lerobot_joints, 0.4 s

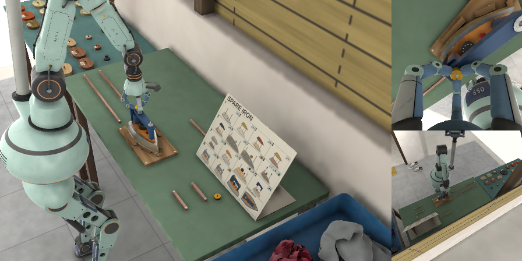R joints 14 7 140 4 25 146, 280 -74 126, 0 0 -100, -96 -28 0, 19, tips 0 -18 132, 16 8 132, -15 9 132. Torso joints 276. Base. Camera -293 -1497 1246, 40 67 -63, 86 -51 0
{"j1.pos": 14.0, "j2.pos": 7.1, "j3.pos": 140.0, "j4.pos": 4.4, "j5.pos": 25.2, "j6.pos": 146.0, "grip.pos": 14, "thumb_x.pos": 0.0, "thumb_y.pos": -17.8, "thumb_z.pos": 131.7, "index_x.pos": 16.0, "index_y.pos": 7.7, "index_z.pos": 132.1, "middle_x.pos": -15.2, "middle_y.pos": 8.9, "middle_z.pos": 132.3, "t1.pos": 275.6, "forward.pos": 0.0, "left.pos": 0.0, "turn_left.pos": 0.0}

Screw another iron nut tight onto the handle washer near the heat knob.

{"j1.pos": 14.0, "j2.pos": 7.0, "j3.pos": 139.9, "j4.pos": 4.3, "j5.pos": 25.4, "j6.pos": 167.2, "grip.pos": 3, "thumb_x.pos": 0.0, "thumb_y.pos": -13.8, "thumb_z.pos": 129.7, "index_x.pos": 5.1, "index_y.pos": 5.8, "index_z.pos": 126.3, "middle_x.pos": -6.8, "middle_y.pos": 2.4, "middle_z.pos": 126.3, "t1.pos": 275.6, "forward.pos": 0.1, "left.pos": -0.2, "turn_left.pos": 0.0}
